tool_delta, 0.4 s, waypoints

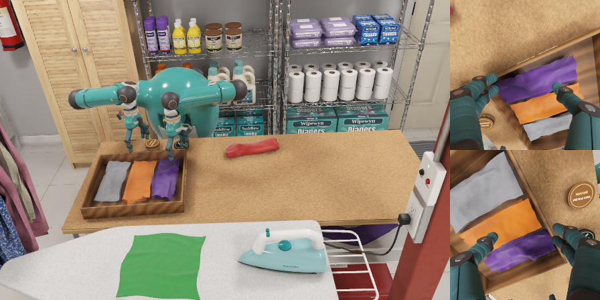R -435 957 1427, -1 100 0, 42 0 91, 90, tips 0 -54 146, 12 53 147, -12 53 147. L -252 957 1351, 0 100 -2, -42 -2 -91, 89, tips 0 54 146, 12 -53 147, -12 -53 147. Base. Camera 1102, -3 58 81, 100 5 0

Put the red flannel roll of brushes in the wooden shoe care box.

R505486499500500445501t500500500i500500500m500500500 L495421497503500444501t500500500i500500500m500500500 B500501500
